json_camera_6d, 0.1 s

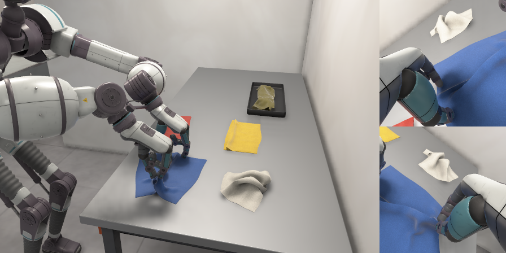R -94 134 887, 0 89 45, 98 10 -19, 0, tips 23 48 152, 26 68 154, 9 56 78. L -56 89 1074, -1 90 44, -97 -11 20, 32, tips 21 -22 153, 21 -95 155, 9 -54 93. Base. Camera 1435, 0 -90 -44
{"right": {"position": [-0.094, 0.134, 0.887], "rotation": [0.211, -0.438, 0.874, 0.978, 0.096, -0.188], "gripper": 0.000, "thumb": [0.023, 0.048, 0.152], "index": [0.026, 0.068, 0.154], "middle": [0.009, 0.056, 0.078]}, "left": {"position": [-0.056, 0.089, 1.074], "rotation": [-0.227, 0.423, -0.877, -0.974, -0.107, 0.201], "gripper": 0.032, "thumb": [0.021, -0.022, 0.153], "index": [0.021, -0.095, 0.155], "middle": [0.009, -0.054, 0.093]}, "base": [0.000, 0.000, 0.000]}

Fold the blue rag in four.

{"right": {"position": [-0.093, 0.135, 0.887], "rotation": [0.211, -0.439, 0.874, 0.978, 0.097, -0.187], "gripper": 0.000, "thumb": [0.024, 0.068, 0.145], "index": [0.029, 0.048, 0.146], "middle": [0.009, 0.056, 0.079]}, "left": {"position": [-0.056, 0.094, 1.077], "rotation": [-0.227, 0.425, -0.876, -0.974, -0.115, 0.197], "gripper": 0.032, "thumb": [0.021, -0.022, 0.153], "index": [0.021, -0.094, 0.155], "middle": [0.009, -0.054, 0.093]}, "base": [0.000, 0.000, 0.000]}
